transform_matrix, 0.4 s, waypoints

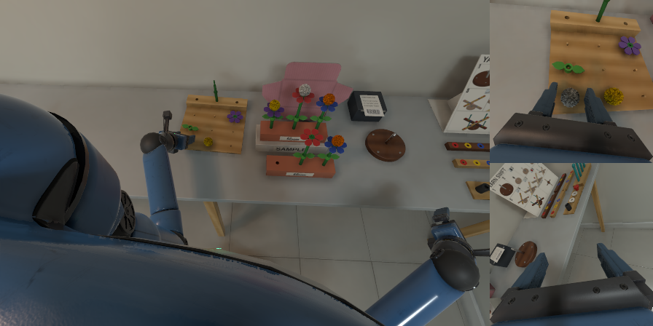R 454 -431 962, 71 -41 -57, -65 -70 -30, 94. L 505 456 845, 68 8 -73, 12 -99 0, 52. Base. Camera 91 26 1604, 45 19 -87, 39 -92 0
right matrix: 0.277 -0.649 0.709 0.454 -0.588 -0.698 -0.409 -0.431 0.760 -0.304 -0.574 0.962; gripper: 0.094
left matrix: 0.724 0.115 0.680 0.505 0.083 -0.993 0.080 0.456 0.685 -0.002 -0.729 0.845; gripper: 0.052
base: 0.000 0.000 0.000

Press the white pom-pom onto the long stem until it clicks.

right matrix: 0.276 -0.649 0.709 0.453 -0.588 -0.698 -0.409 -0.432 0.760 -0.304 -0.574 0.962
left matrix: 0.723 0.117 0.681 0.504 0.083 -0.993 0.082 0.456 0.686 -0.003 -0.728 0.833; gripper: 0.012
